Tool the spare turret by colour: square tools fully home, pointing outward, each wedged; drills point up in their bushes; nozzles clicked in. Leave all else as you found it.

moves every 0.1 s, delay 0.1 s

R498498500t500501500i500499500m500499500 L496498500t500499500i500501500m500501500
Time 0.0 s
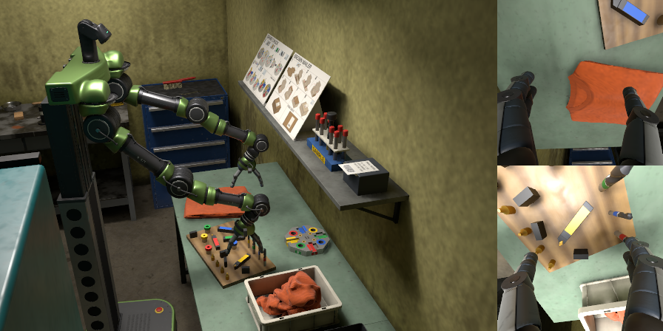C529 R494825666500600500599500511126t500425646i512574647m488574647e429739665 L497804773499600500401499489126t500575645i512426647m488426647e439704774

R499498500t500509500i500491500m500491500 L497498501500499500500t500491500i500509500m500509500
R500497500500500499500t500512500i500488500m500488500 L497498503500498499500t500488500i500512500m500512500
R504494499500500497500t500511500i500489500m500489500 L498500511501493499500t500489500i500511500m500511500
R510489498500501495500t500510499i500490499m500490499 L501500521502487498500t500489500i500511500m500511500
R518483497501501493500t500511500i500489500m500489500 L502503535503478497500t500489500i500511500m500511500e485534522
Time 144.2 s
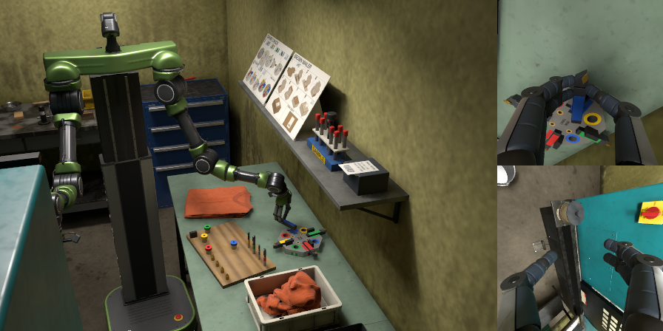C529 R343761550517574435520433429070t500456646i512543647m488543647e322736655 L541835741496600495571507570013t500516644i512485647m488485647e448760753

L516506503497530496500
L509509502497517497500
L503507501498507498500
hold
L499499500
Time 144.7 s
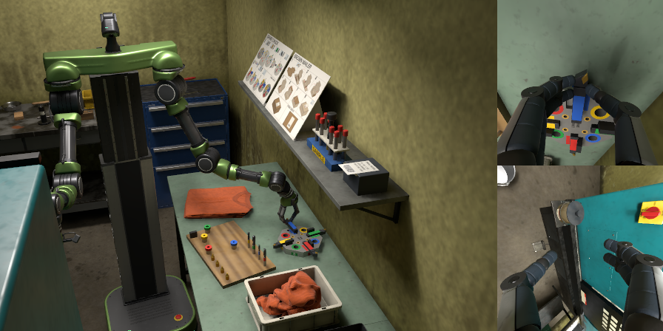C529 R343761550517574435520433429070t500456646i512543647m488543647e322736655 L547839742497600493591506540013t500516644i512485647m488485647e450759755

hold
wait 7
L498497500
hold
hold
hold
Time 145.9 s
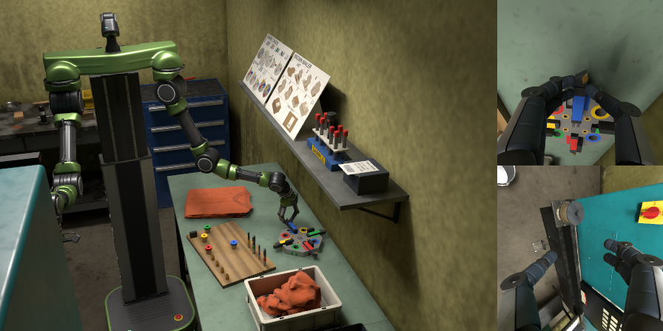C529 R343761550517574435520433429070t500456646i512543647m488543647e322736655 L547839742497600493591505540013t500516644i512485647m488485647e450760755

hold
L498499501498500499500m500522489
L497500501497500499500
L497502501497500499500
L498502501
L499502501
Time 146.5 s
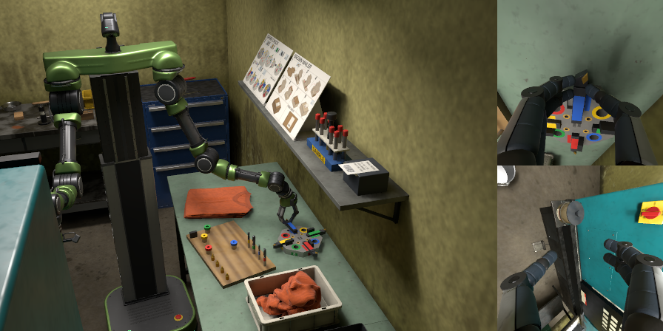C529 R343761550517574435520433429070t500456646i512543647m488543647e322736655 L546839742498600491591506540013t500516644i512485647m488485647e449760756

L499502501
L499502501
L498503501
L499503501
L499503500
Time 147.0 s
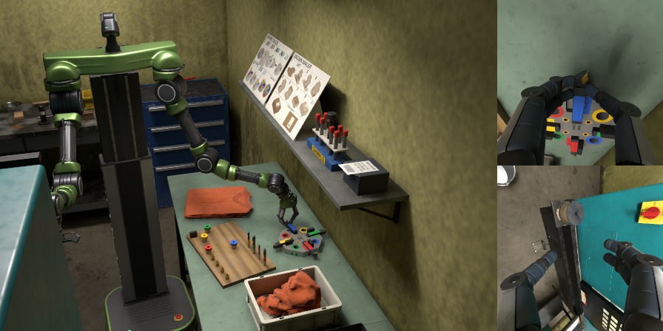C529 R343761550517574435520433429070t500456646i512543647m488543647e322736655 L546842742498600490591506540013t500516644i512485647m488485647e450760756

L499501499
L499499498
L500498498
L500498497
hold
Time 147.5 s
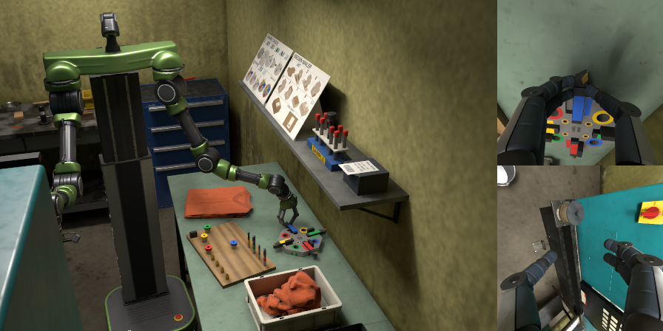C529 R343761550517574435520432429070t500456646i512543647m488543647e322736655 L547843742498600491591506540013t500516644i512485647m488485647e450759756

hold
hold
L499498500
hold
hold
hold
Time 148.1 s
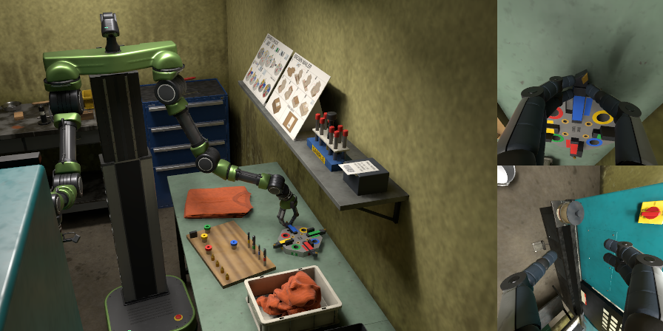C529 R343761550517574435520433429070t500456646i512543647m488543647e322736655 L547843742498600491591506540013t500516644i512485647m488485647e451759756

L500498498t500480492i500518493m500519491
L500499497t500492497i500508497m500508497
Lt500501500i500499500m500499500
Lt500502500i500498500m500498500
Lt500502500i500497500m500497500
Lt500503500i500497500m500497500
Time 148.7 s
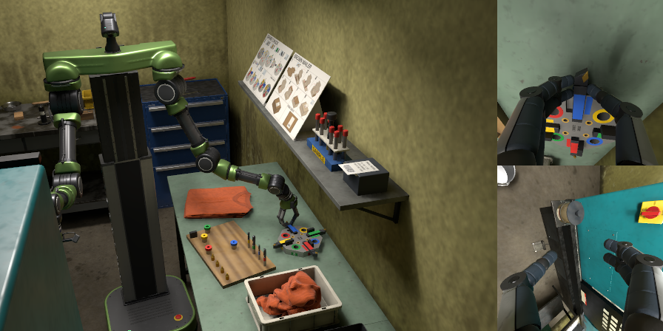C529 R343761550517574435520432429070t500456646i512543647m488543647e322736655 L547842741498600490591505540018t500519645i512483647m488483647e451759755

Lm500497500
Lm500497500
Lt500499500m500496501
hold
L499497500501500500500
L499493500503500499500m500498500
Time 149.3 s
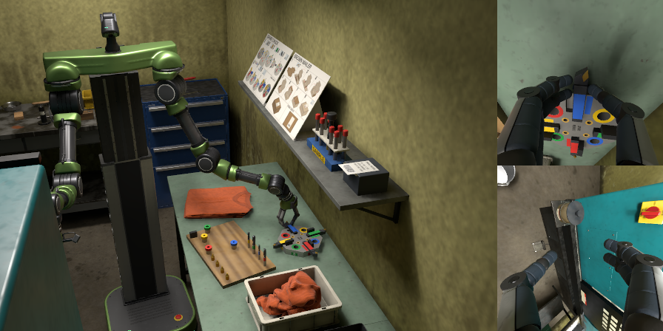C529 R343761550517574435520432429070t500456646i512543647m488543647e322736655 L547843741498600490591506540022t500520645i512481647m488481647e451759755

L499487500505500499500m500498500
L498483500507500499500t500501500i500498500
L499484500506500499500
L499488501505500499500t500502501m500501500
Lm500501500
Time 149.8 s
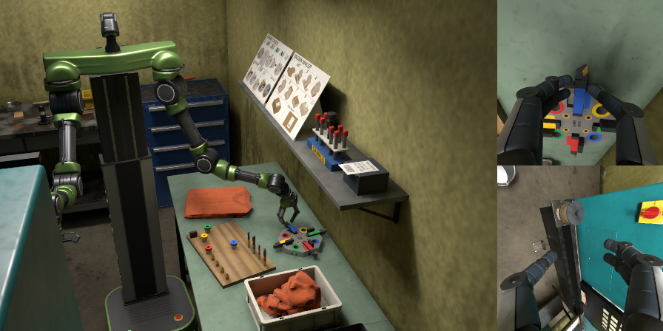C529 R343761550517574435520433429070t500456646i512543647m488543647e322736655 L547838740500600497591501540024t500520645i512479647m488478647e449760754

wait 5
L499499501
hold
hold
R499498501 L499500501
R499494501e501493499 Le503493499
R499489501e501488499 Le505487498
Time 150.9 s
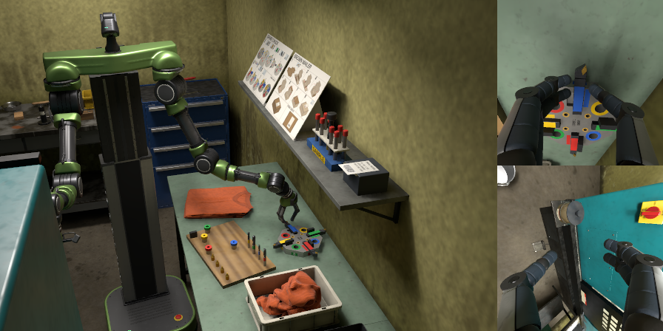C529 R343761550517574435520433429070t500456646i512543647m488543647e322736655 L547836741500600500591500540025t500522646i512479647m488479647e449760754

R499484501e500483499 Le507481498
R499482501e500480499 Le508478498
R499480501e500479499 Le509476497
R499481501e500480499 L499499501e509477497
R498485501e500484499 L499498501e508482498
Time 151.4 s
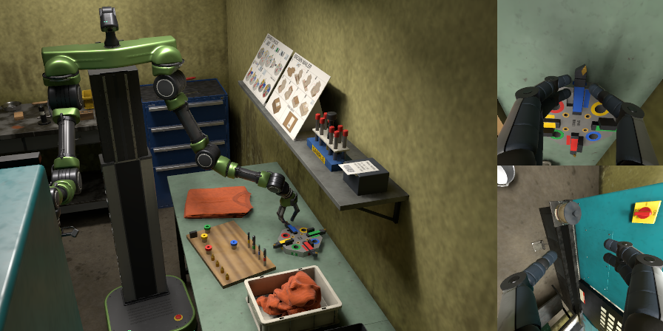C529 R343756550517574435520432429070t500456646i512543647m488543647e322730655 L547837741500600500591500540025t500522646i512479647m488479647e451752754

R498491501 Le505489498
hold
R499498501
hold
hold
L496494500500499500500
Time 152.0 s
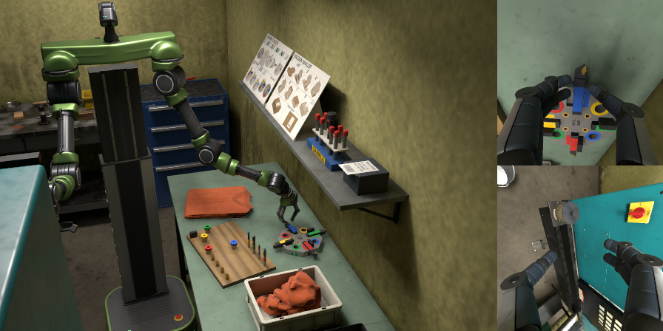C529 R343751550517574435520433429070t500456646i512543647m488543647e322726655 L547836741500600500591500540025t500522646i512479647m488479647e453748753

L491489499500498500500
L477484497500494500500
L462482496500489500500
L445486494500484500500
L433491492500481500500
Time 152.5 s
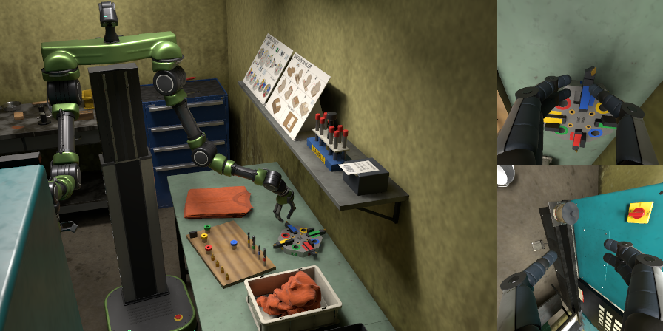C529 R343751550517574435520433429070t500456646i512543647m488543647e322726655 L540832740500600500589500547025t500522646i512479647m488479647e445751754

L425497490500479500500
L422499490500478501500
L422500490500477501500
L422500490499477501500
L422500491499477500500
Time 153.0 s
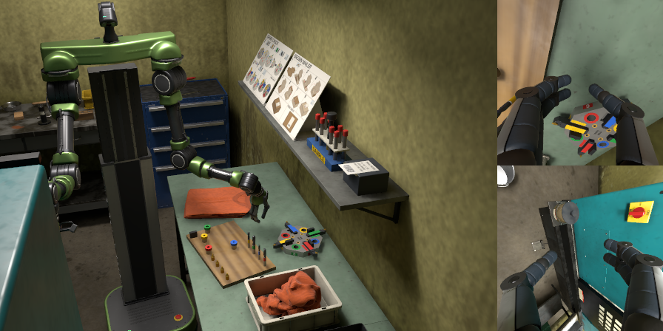C529 R343751550517574435520433429070t500456646i512543647m488543647e322726655 L509830736500600500570500572025t500522646i512479647m488479647e420757760

L422500491498477500500
L422500491497477500500
L422500491496477500500
L422500491496478500500
L422501491496478501500
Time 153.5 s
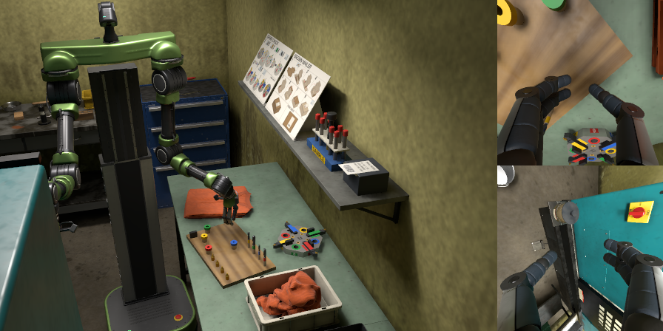C529 R343751550517574435520433429070t500456646i512543647m488543647e322726655 L474830731503600497540502591025t500522646i512479647m488479647e402756772

L423501490495478501500
L425501491495478501500
L433503493495481501500
L445506495495484501500
L463510497497489502500
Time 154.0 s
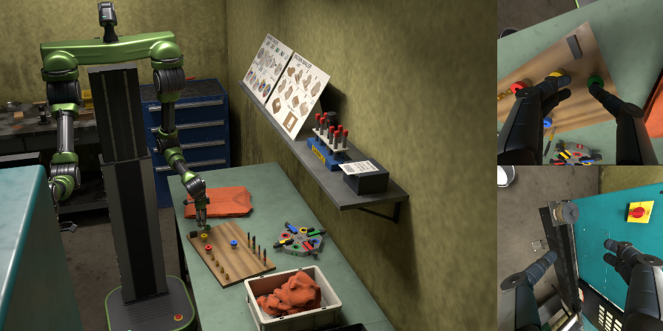C529 R343751550517574435520433429070t500456646i512543647m488543647e322726655 L444830727505600492511507599025t500522646i512479647m488479647e400752790

L478512498500493502500
L490509499
hold
hold
hold
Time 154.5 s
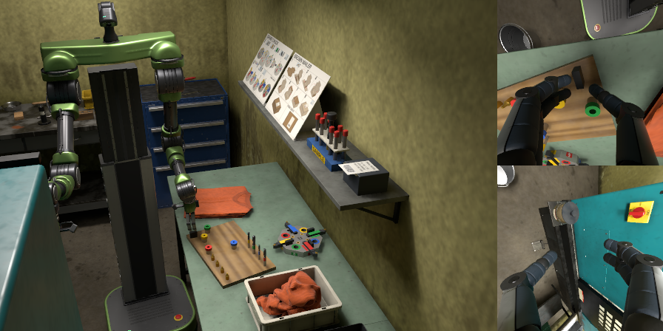C529 R343751550517574435520433429070t500456646i512543647m488543647e322725655 L431834726506599491498509600025t500522646i512479647m488479647e404752793

L500500501
hold
hold
hold
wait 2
L500501500
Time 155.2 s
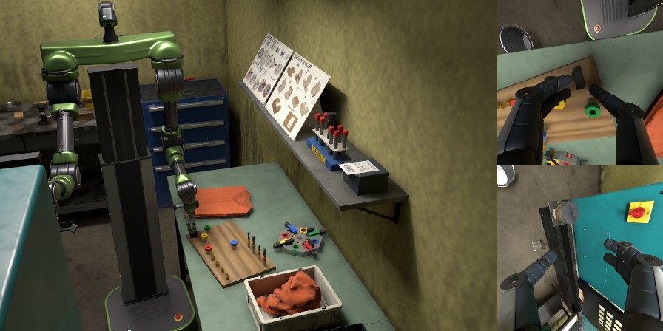C529 R343751550517574435520433429070t500456646i512543647m488543647e322726655 L431834726505599491498509600025t500522646i512479647m488479647e404752792

hold
hold
hold
L500496501499502500500
L500493501498506499500
L500493501500515499500
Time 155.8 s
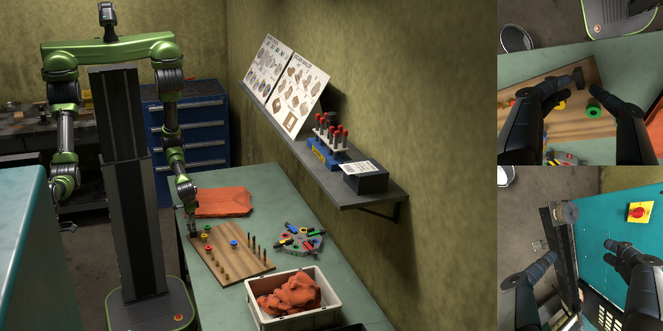C529 R343751550517574435520433429070t500456646i512543647m488543647e322726655 L431834725505599491498509600025t500522646i512479647m488479647e404752792

L500496500503526499500
L500498499505539498500
L500499499505548497500
L500500500504554497500
L500500500504557497500
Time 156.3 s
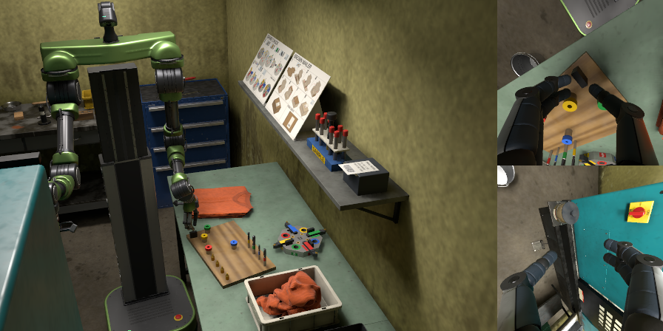C529 R343751550517574435520433429070t500456646i512543647m488543647e322726655 L431832725503600492542505591025t500522646i512479647m488479647e407751795

L500500500503558497500
L500499500503558497500
L500500500503558498500
L500500500503558498500
L499499499503558499500
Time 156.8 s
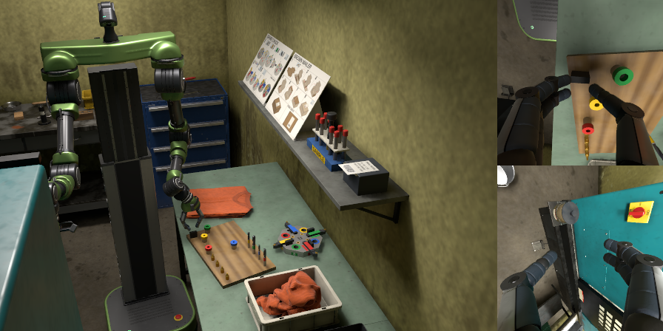C529 R343751550517574435520432429070t500456646i512543647m488543647e322726655 L431832724502600495594500533025t500522646i512479647m488479647e413748804

L499499500502557499500
L500499500502554500500
L499500501501550500500
L500500500501544500500
L500500500500538500500
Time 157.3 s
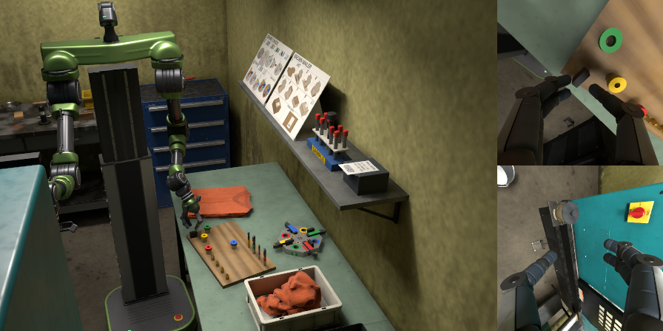C529 R343751550517574435520433429070t500456646i512543647m488543647e322725655 L431832724500600500582500443025t500522646i512479647m488479647e407742813

L501500498499530500500
L501504499499520500500
L501506500499511500500
L501505501
hold
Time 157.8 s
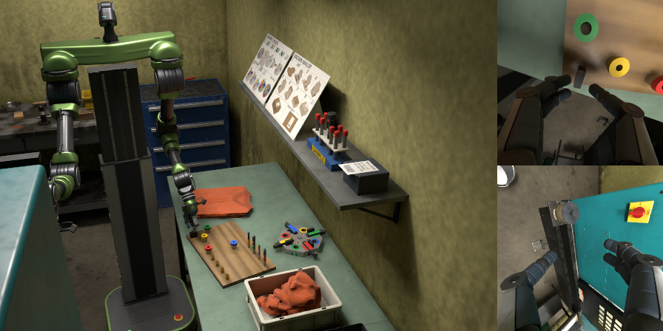C529 R343751550517574435520433429070t500456646i512543647m488543647e322725654 L431833723500600500552500415025t500522646i512479647m488479647e395741812

hold
hold
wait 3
L499500501
hold
hold
